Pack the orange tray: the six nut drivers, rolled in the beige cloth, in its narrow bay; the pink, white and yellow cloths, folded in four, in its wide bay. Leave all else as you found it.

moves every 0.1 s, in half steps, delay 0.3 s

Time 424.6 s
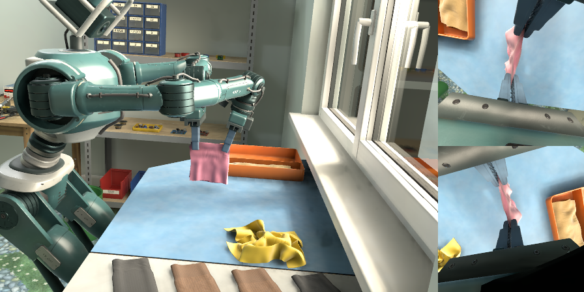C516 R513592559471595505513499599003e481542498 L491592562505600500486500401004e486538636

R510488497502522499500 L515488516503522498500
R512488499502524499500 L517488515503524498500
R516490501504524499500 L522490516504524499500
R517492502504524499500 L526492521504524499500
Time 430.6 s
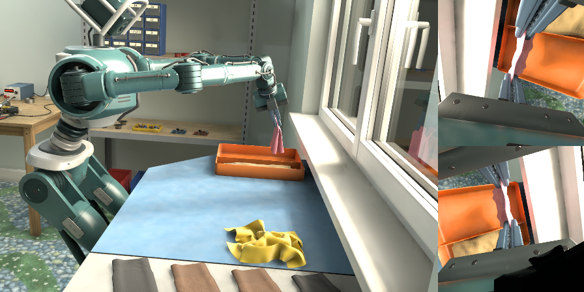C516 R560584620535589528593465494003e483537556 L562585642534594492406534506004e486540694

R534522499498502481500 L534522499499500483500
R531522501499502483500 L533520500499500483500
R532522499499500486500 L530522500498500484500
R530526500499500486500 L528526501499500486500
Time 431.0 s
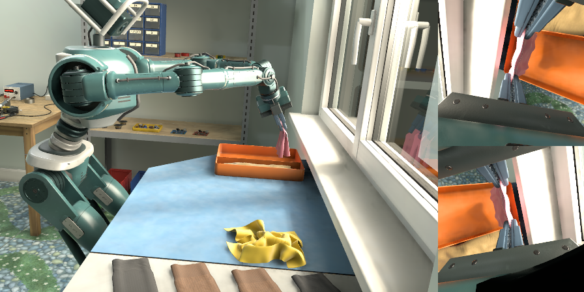C516 R566588620544586527590456495003e484540558 L568588642543590491410544505004e486542694

R527526499500500487500 L527528499499500488500
R523528500500500490500 L524528499500500490500
R518526501500500493500 L517526499500500493500
R503522500 L501522502
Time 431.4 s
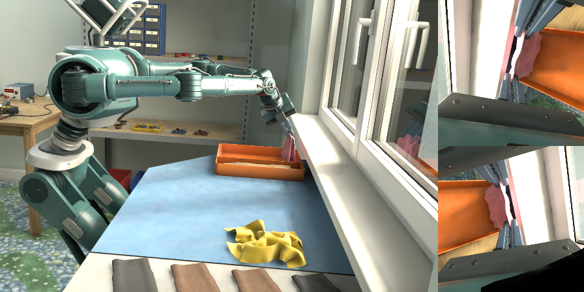C516 R573593620553580526584446495003e484544560 L575594642553584491416554505004e487546694

R487516502500500500500 L487516502500500500500
R474516502501500504500 L475516504501500504500
R471518502500500507500 L470518503502500506500
R470524503500500507500e503494480 L470524503500500507500e494500515
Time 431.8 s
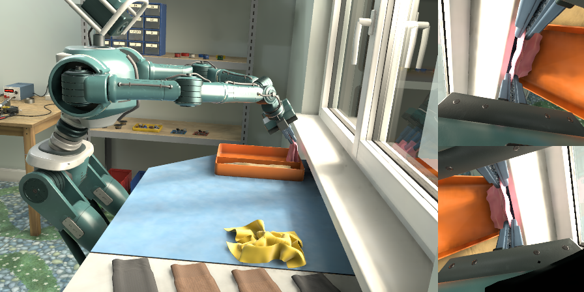C516 R575599620556578526582443495003e484548562 L577599642556582490418557505004e487550693

R467530503500500507500 L468530504500500507500
R467534503500500507500 L468536504500500507500
R467538503500500507500 L468538504500500507500
R470538503499500506500 L470538503500500507500
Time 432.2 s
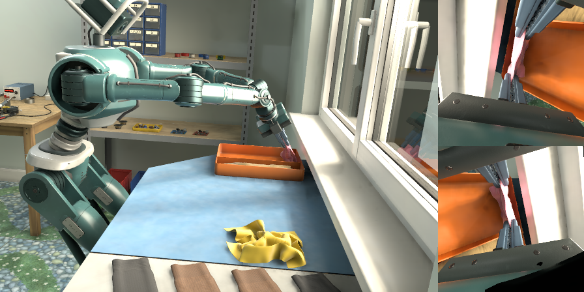C516 R570603621553580527584446495003e484547557 L571603643553584491416554505004e486550696

R473536501499500506500 L471536502
R476534501499500506500 L476534501501500504500
R477532503501500504500 L477532503
R480528503 L480526503
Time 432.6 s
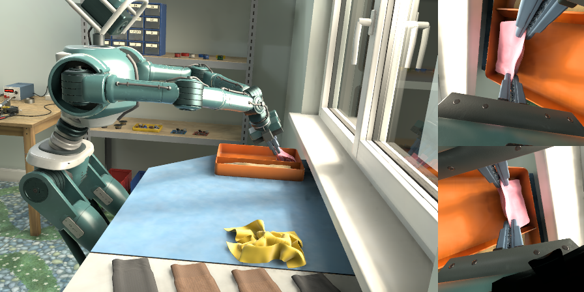C516 R561611622549583527587451495003e484549554 L563612644548587491413549505004e484553700

R483522501e502500496 L483522501
R487518500 L487518500e500502503
R490514500 L490514500
R493510500 L493508500
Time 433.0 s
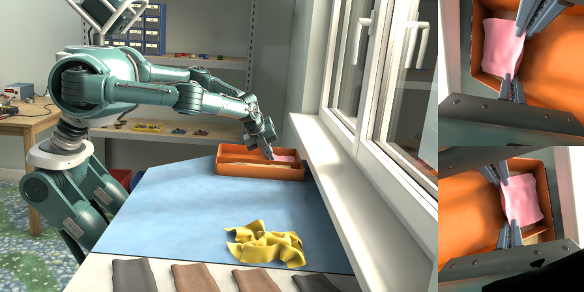C516 R557617622547584527588453495003e484552552 L559618644547588491412547505004e482556702

hold
hold
R500500500
R500500500498500501510 L500500500500500503510
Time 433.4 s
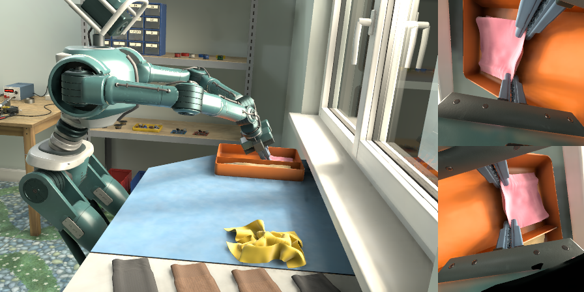C516 R555621622547584527588453495003e484552551 L556621644547588491412547505004e482556703

R497500500500500507507 L498500501502500509506
R496498501501500514512 L496500501501500514514
R492498499501500517500 L492498499501500517500
R487498502502500519514 L487498500502500519520
R486498501502500519500 L486498501502500519500
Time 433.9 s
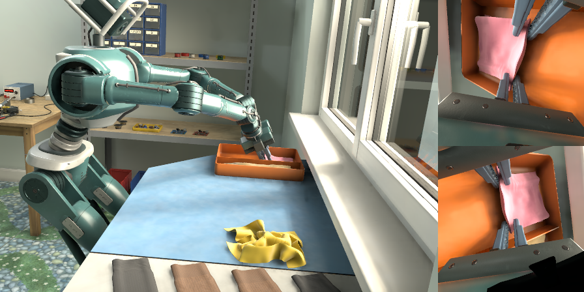C516 R554621622545585527589455495010e484552551 L556621644544589492411545505010e482556702

R486500501501500517500 L484500499501500517500
R481502502501500514500 L480500500501500514500
R476502501500500510500 L476500501500500510500
R473500501 L474500502499500506500
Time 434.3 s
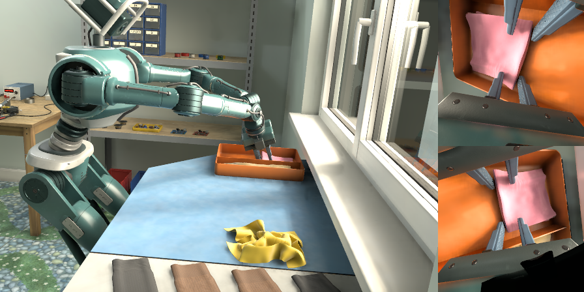C516 R552620622534590528594466494030e484553553 L554621644533594493406534506030e484555700

R474500502 L474500502
R474500502501500502500e502484486 L476500501
R477496500e501484484 L477496503
R481480502 L481482502
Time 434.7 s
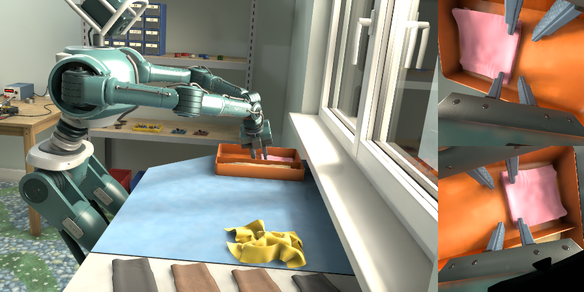C516 R548620623526593528597475494030e484553552 L549620645524597493403525506030e483555700

R484462502 L486462501
R486440501 L484440499e496468511
R483426501 L483426501e494460515
R481418502 L482418503
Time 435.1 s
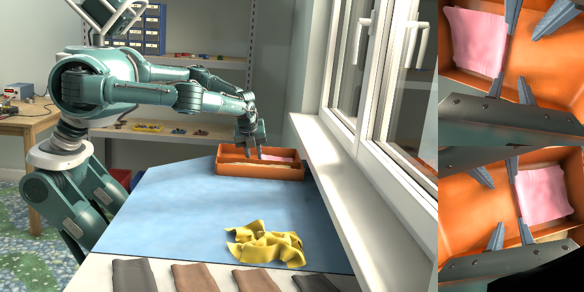C516 R542619623525593528597476494030e484550548 L544619645524597493403524506030e481554704

R480424503 L480424503
R487452502 L487452500
R494484499
R502500499
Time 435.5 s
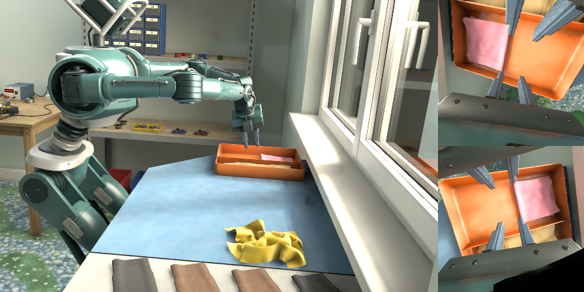C516 R538603623525592528597475494030e484541545 L540604645524597493403524506030e480547707

L500502500
R496498498500502500500 L496498501
R477488480498512504500e494474479 L484486502500498500500
R458474462498522507503 L471472502
